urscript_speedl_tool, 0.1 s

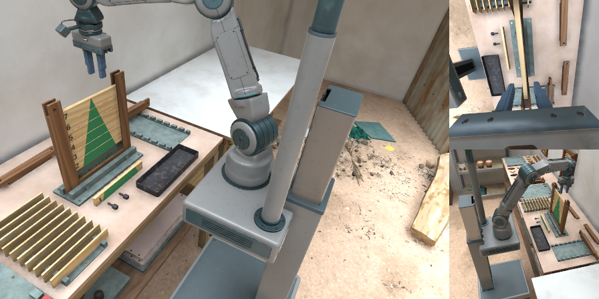R -356 442 938, 0 100 0, -89 0 46, 36. Base. Camera 827, 6 60 80, 99 -10 0

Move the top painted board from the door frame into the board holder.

speedl(in_tool([0.205, 0.002, 0.111, 0.00, 0.00, 0.00]), a=5)
rq_move(171)
set_base([0.000, 0.000, 0.00])
